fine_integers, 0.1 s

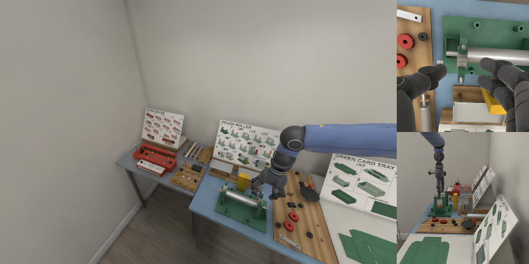R 622 -111 188, 0 3 -100, -2 100 3, 48, tips 0 -36 176, 15 34 178, -15 35 178. Base. Camera 138 31 828, 75 35 -56, 42 -91 -1
62205,-11127,18817,348,-31401,-426,4784,0,-3591,17636,1517,3436,17808,-1517,3451,17806,0,0,0

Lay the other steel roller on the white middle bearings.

63534,-11673,22190,2412,-31303,-217,4780,0,-3540,17630,1517,3388,17799,-1517,3463,17799,0,-4,1
